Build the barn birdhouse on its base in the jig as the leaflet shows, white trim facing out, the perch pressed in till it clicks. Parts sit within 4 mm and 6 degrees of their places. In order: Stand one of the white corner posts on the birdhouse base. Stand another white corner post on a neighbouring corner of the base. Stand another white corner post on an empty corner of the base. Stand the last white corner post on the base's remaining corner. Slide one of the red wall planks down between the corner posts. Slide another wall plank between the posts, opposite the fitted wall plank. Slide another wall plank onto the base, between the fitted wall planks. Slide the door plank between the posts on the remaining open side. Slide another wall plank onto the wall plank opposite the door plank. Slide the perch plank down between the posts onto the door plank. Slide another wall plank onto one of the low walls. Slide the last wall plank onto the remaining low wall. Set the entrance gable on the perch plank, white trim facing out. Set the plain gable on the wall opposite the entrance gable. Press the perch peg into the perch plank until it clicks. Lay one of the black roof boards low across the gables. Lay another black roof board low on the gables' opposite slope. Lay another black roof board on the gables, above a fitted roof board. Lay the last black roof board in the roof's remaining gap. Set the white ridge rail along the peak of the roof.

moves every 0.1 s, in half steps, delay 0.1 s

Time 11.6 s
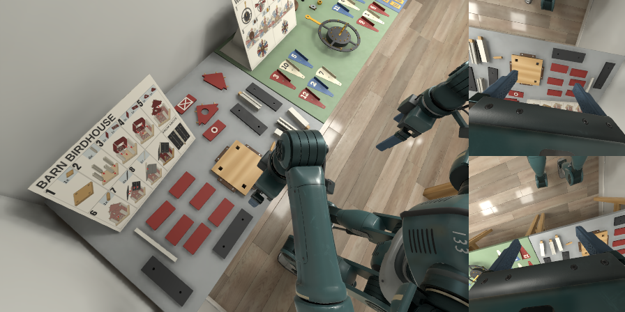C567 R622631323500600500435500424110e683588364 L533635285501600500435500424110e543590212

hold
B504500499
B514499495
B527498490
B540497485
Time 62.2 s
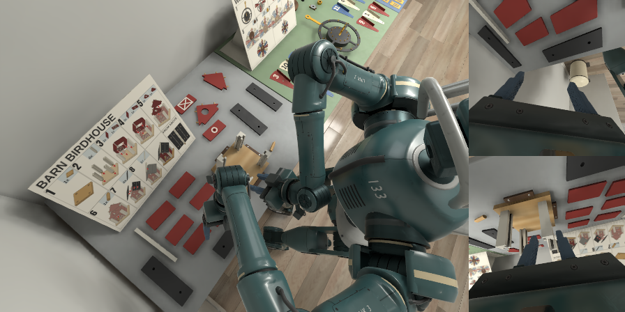C567 R535675299452579537440500420036e552591341 L510670260501590456596511524092e528590218

L498534530521474511500
L500532528521474511500
L499532528521474509500
L499534528521472507500
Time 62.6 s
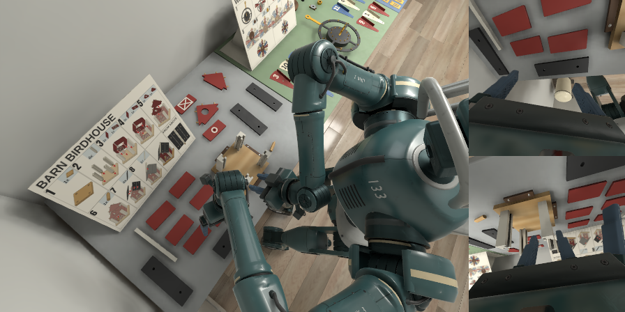C567 R535675299452579537440500420036e552591341 L509678266501596471588513545108e527594216

L498534530521472507500e497512496
L500534530520472504500
L500534530520472502500
L499534528520472502500
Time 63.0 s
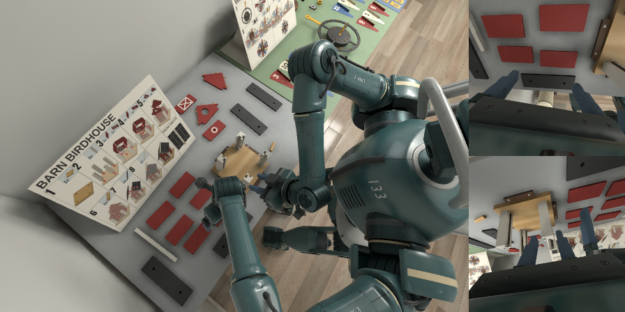C567 R535675299452579537440500420036e552591341 L509685273501599486576508565108e526597215

L497530524518476502500
L498524518514482502500
L500514512510488501500
L501508506506494501500
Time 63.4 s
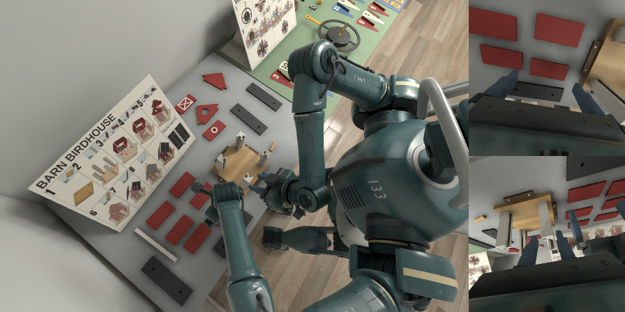C567 R535675299452579537440500420036e552591341 L509691278501600498563501577108e525602214

L500504504
hold
hold
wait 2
L500512500
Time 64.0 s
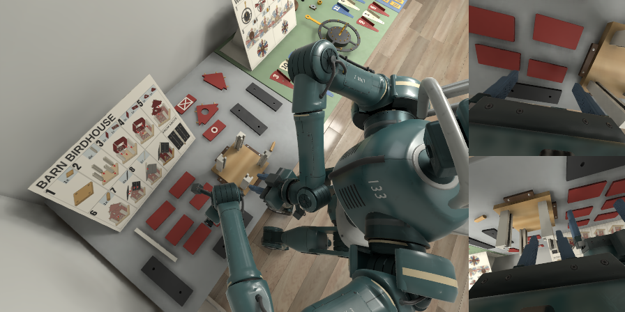C567 R535675299452579537440500420036e552591341 L509692278501600500562499578108e525603214

L502524500
L502538500
L500546500
L500544498
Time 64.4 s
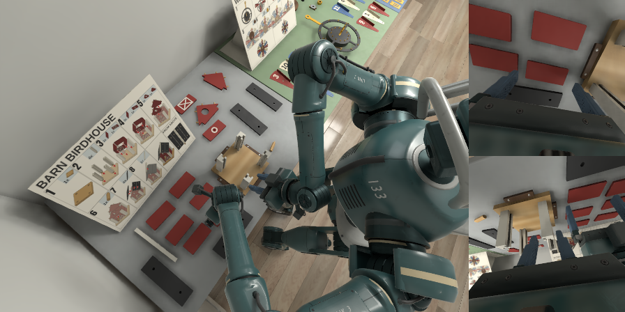C567 R535675299452579537440500420036e552591341 L509697278501600500562499578108e524605215

L500532500
L500520500
L500514500
L500508500e499516494
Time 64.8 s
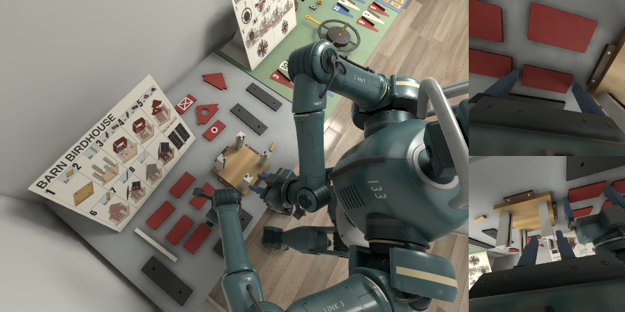C567 R535675299452579537440500420036e552591341 L509705278501600500562499578108e522610216

L500504500e499520492
Le499514496
L500500500
hold
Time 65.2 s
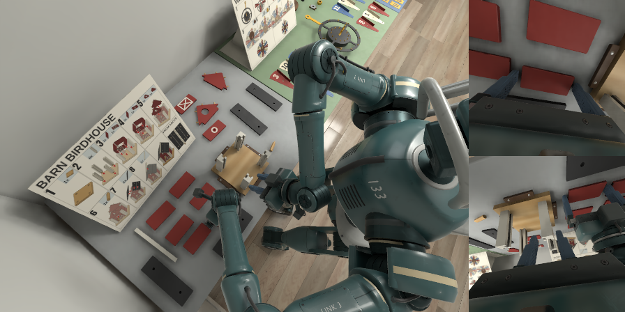C567 R535675299452579537440500420036e552591341 L509706278501600500562500578108e522613215

L500502500500500500460
L500500500500500500460
L500500500500500500460
L500500500500500500460
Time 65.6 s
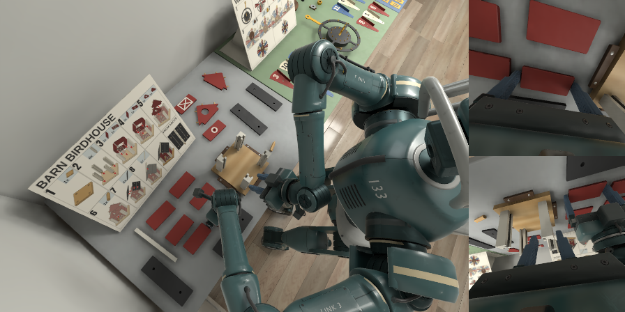C567 R535675299452579537440500420036e552591341 L509706278501600500562500578097e522613215

L500500500500500500490
L500500500500500500490
L500500500500500500490
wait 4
R501490504490502501492 L500486500
R503480510480504501500 L500470500
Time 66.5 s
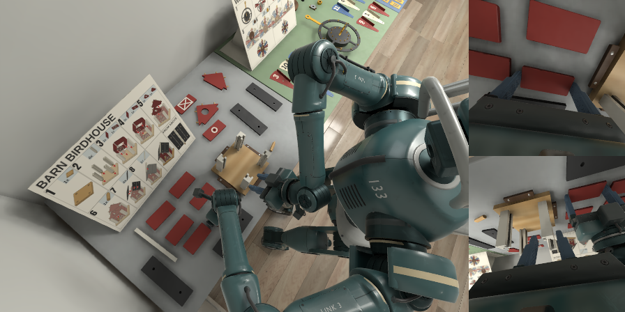C567 R535675299452580536439500420036e552591341 L509706278501600500562500578096e522613215

R504472515473506503500 L502452502500496498500
R504468517469508502500 L501438504503492494500
R504464517466508502500 L501436506506484487500
R504464517466508500500 L503442508506476481500
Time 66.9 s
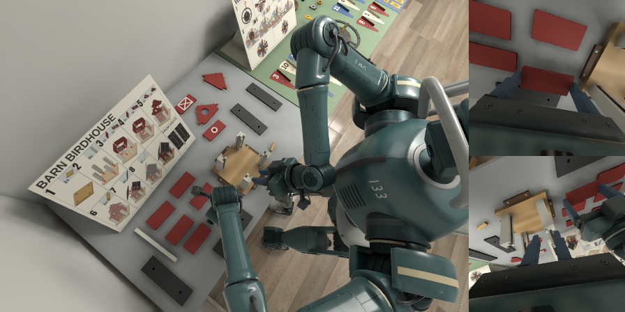C567 R536668302452585521436482426028e554588355 L509694279504600502559496581096e523608213

R504464517466510500500e530494582 L505448509507472477500
R504464517466510498500 L507452509507472475500
R504462517466510498500 L509458509507474475500e505494493
R504462519468510498500 L513464512507476475500
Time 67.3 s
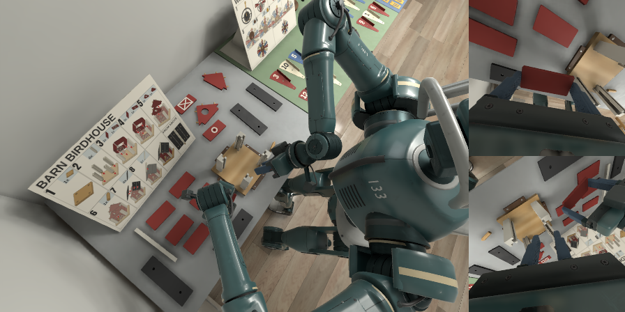C567 R537660306453588501430464438028e561587374 L510683281520597510539483591096e525607209

R504462519468510498500 L514468514505476474500
R504464517468510496500 L516472516503476474500
R502470512472508497500 L518476520503476474500
R503476510478506497500 L519476523501476472500
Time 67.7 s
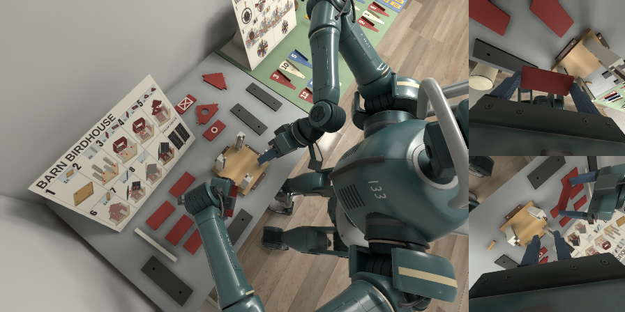C567 R538652310455587483425452454028e569590391 L514676284536591519517474595096e525607208

R501484508486504498500 L519476527500476472500
R500490504492502499500 L521476529500478472500
L521478529498478471500
L520478531498478471500
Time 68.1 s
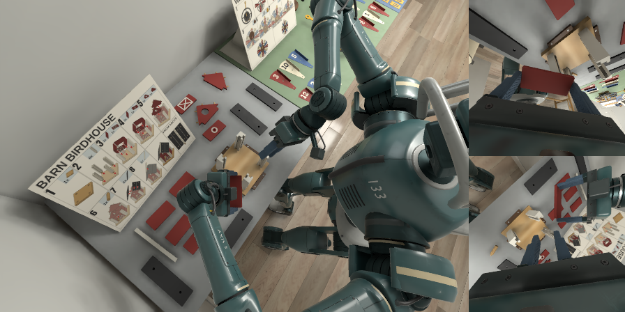C567 R538648311455586476423449461028e574593398 L518671290551582527494473596096e524609211

R500500500 L522478531496480471500
L522478531496480471500
L522480531494480469500
L522480531494482469500
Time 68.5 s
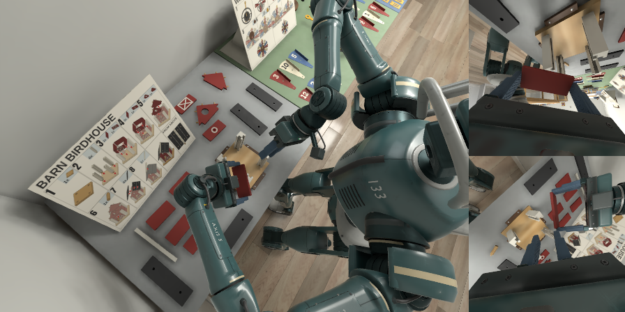C567 R538648311455586476423449461028e574593398 L523666297563570533473480594096e523611214

L524480533494484469500
L526482535492484471500
L524484531491486475500
L519488525495490479500
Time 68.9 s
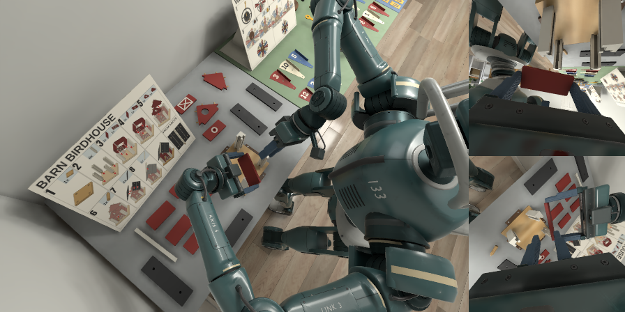C567 R538648311455586476423449461028e574593398 L528662305573557538458494591096e521613219

L512494518498494486500
L507496511497496494500
L503498504498498498500
hold
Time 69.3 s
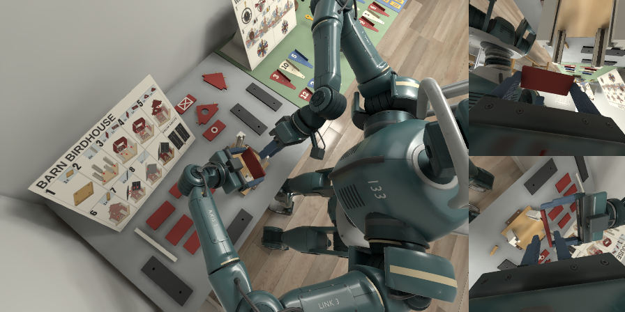C567 R538648311455586476423449461028e574593398 L530660308576551540454500589096e521615221

hold
hold
hold
R492516497498500500500
R483532494e485512492
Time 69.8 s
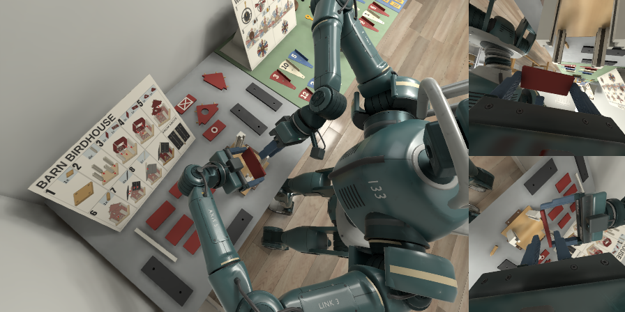C567 R538648311455586476423449461028e574593398 L530660308576551540454500589096e521615221

R479538493
R481536494
R487530494
R491520495
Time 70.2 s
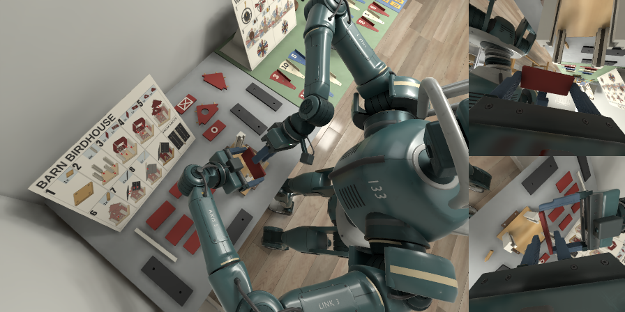C567 R534656309455586475423449461028e571596396 L530660308576551540454500589096e521615221

R495512495
R496506498
hold
hold
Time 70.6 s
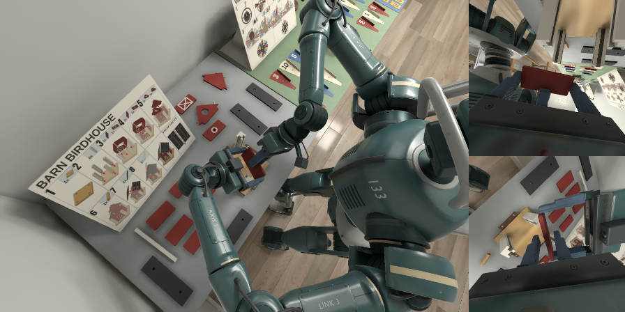C567 R533659308455586475423449461028e569598395 L530660308576551540454500589096e521615221

R500500500500500500472
hold
hold
hold
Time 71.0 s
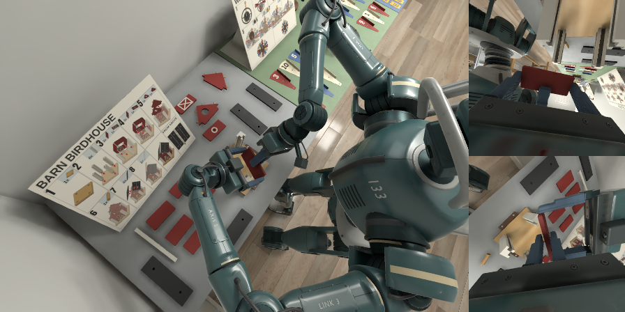C567 R532659308455586475423449461011e569598395 L530660308576551540454500589096e521615221

hold
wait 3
L498500500500500500514
hold
L500500500
